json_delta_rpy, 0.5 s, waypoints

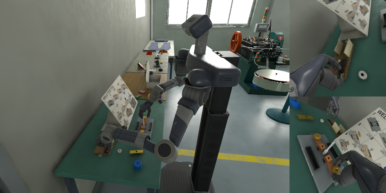R 347 -146 47, 1 0 -100, 90 43 1, 20, tips 16 29 124, 24 64 126, 7 65 125, -10 43 56, -22 42 51. L 564 192 50, 0 0 -100, -64 77 0, 25, tips 15 -27 124, 24 -67 125, 6 -67 125, -10 -40 66, -21 -39 59. Base. Camera 279 915 805, 6 -88 -47, -100 -6 -2

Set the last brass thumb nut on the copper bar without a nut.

{"right": {"position": {"x": -0.2, "y": -0.5, "z": 0.8}, "rotation": {"roll": 0.0, "pitch": 0.2, "yaw": -0.4}, "grip": 0.23, "thumb": {"thumb_x": 0.5, "thumb_y": -2.1, "thumb_z": 0.2}, "index": {"index_x": -0.2, "index_y": 1.8, "index_z": 0.2}, "middle": {"middle_x": 0.1, "middle_y": 1.2, "middle_z": 0.0}, "ring": {"ring_x": -0.1, "ring_y": -0.6, "ring_z": 0.3}, "little": {"little_x": 0.7, "little_y": -0.8, "little_z": 0.7}}, "left": {"position": {"x": 0.1, "y": -0.7, "z": -0.1}, "thumb": {"thumb_x": 0.4, "thumb_y": 0.0, "thumb_z": 0.1}, "index": {"index_x": -0.2, "index_y": -0.1, "index_z": 0.0}, "middle": {"middle_x": -0.3, "middle_y": 0.4, "middle_z": 0.1}, "ring": {"ring_x": 0.0, "ring_y": -0.1, "ring_z": -0.5}, "little": {"little_x": -0.1, "little_y": 0.0, "little_z": -0.7}}}
